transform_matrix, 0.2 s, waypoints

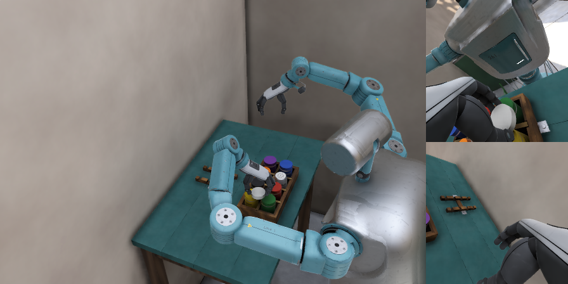R 598 -322 1044, 0 0 -100, 85 52 0, 70, tips 15 4 124, 21 89 126, 4 90 125. L 452 51 972, 0 1 -100, 85 53 0, 45, tips 15 -17 124, 21 -76 125, 4 -77 125. Base. Camera -55 914 2004, 49 -61 -62, -82 -57 -8
right matrix: -0.519 0.855 0.005 0.598 0.855 0.519 0.001 -0.322 -0.002 0.004 -1.000 1.044; gripper: 0.070; thumb: 0.015 0.004 0.124; index: 0.021 0.089 0.126; middle: 0.004 0.090 0.125
left matrix: -0.525 0.851 0.000 0.452 0.851 0.525 0.007 0.051 0.006 0.004 -1.000 0.972; gripper: 0.045; thumb: 0.015 -0.017 0.124; index: 0.021 -0.076 0.125; middle: 0.004 -0.077 0.125
base: 0.000 0.000 0.000

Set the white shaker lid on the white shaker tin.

right matrix: -0.519 0.855 0.005 0.598 0.855 0.519 0.001 -0.322 -0.001 0.005 -1.000 1.044; thumb: 0.015 0.005 0.124
left matrix: -0.569 0.822 0.004 0.447 0.822 0.569 -0.002 -0.002 -0.003 0.002 -1.000 0.973; gripper: 0.030; thumb: 0.016 -0.030 0.122; index: 0.021 -0.067 0.124; middle: 0.004 -0.072 0.124
